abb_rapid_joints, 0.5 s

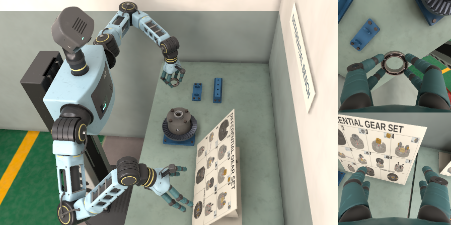R joints 1 44 25 132 -121 90 -86, 469 -339 260, 69 19 -70, 26 -96 0, 112, tips 18 -66 131, 19 65 131, -19 65 132, -19 -66 131. L joints 98 89 -107 134 -97 83 -86, 339 316 130, 0 0 -100, -66 -75 0, 41, tips 20 29 130, 19 -29 131, -19 -29 130, -19 29 131. Torso joints 726. Base. Camera 576 -836 1223, -16 64 -75, 99 14 -8
T_ROB_R: MoveAbsJ [1.2,44.2,24.9,132.5,-120.9,90.3,-86.3], vmax, fine, tool0;
T_ROB_R: g_MoveTo 111.7;
T_ROB_R: Set_thumb [18.5,-65.5,131.2];
T_ROB_R: Set_index [18.6,65.5,131.0];
T_ROB_R: Set_middle [-18.6,65.3,131.6];
T_ROB_R: Set_ring [-18.6,-65.8,131.2];
T_ROB_L: MoveAbsJ [97.8,88.7,-107.2,133.6,-96.5,83.0,-86.3], vmax, fine, tool0;
T_ROB_L: g_MoveTo 41.3;
T_ROB_L: Set_thumb [19.8,28.6,129.7];
T_ROB_L: Set_index [18.6,-28.9,130.5];
T_ROB_L: Set_middle [-18.6,-28.6,130.4];
T_ROB_L: Set_ring [-18.6,28.9,130.5];
Set_torso [726.1];
Set_base [0.0,0.0,0.0];

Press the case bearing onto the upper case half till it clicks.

T_ROB_R: MoveAbsJ [1.2,44.2,25.2,132.6,-120.7,90.5,-86.3], vmax, fine, tool0;
T_ROB_R: g_MoveTo 111.2;
T_ROB_R: Set_thumb [18.4,-65.7,131.2];
T_ROB_R: Set_index [18.6,65.2,130.9];
T_ROB_R: Set_middle [-18.6,65.2,131.5];
T_ROB_R: Set_ring [-18.6,-65.6,131.2];
T_ROB_L: MoveAbsJ [103.1,53.7,-103.5,122.8,-85.2,83.6,-65.7], vmax, fine, tool0;
T_ROB_L: g_MoveTo 26.5;
T_ROB_L: Set_thumb [18.8,0.9,119.5];
T_ROB_L: Set_index [18.6,15.5,107.7];
T_ROB_L: Set_middle [-18.6,15.6,107.7];
T_ROB_L: Set_ring [-18.6,-15.2,107.8];
